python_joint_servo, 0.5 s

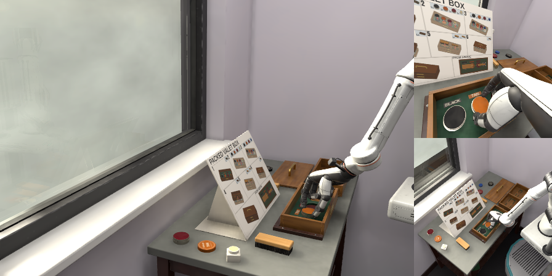R joints -57 12 138 -91 43 155, 420 318 37, 18 31 -93, 85 -53 -1, 30, tips 21 31 177, 21 101 178, 9 64 89, -14 60 80, -31 60 72. Torso joints 468. Base. Camera -114 1665 703, 58 -77 -27, -80 -60 1
arm.servo_j([-0.994, 0.217, 2.416, -1.581, 0.746, 2.708])
arm.gripper.move(0.030)
arm.move_thumb(0.021, 0.031, 0.177)
arm.move_index(0.021, 0.101, 0.178)
arm.move_middle(0.009, 0.064, 0.089)
arm.move_ring(-0.014, 0.060, 0.080)
arm.move_little(-0.031, 0.060, 0.072)
torso.move(0.468)
base.move(0.000, 0.000, 0.000)

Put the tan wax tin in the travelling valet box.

arm.servo_j([-0.992, 0.217, 2.417, -1.582, 0.742, 2.709])
arm.gripper.move(0.035)
arm.move_thumb(0.021, 0.028, 0.177)
arm.move_index(0.021, 0.105, 0.178)
arm.move_ring(-0.015, 0.060, 0.080)
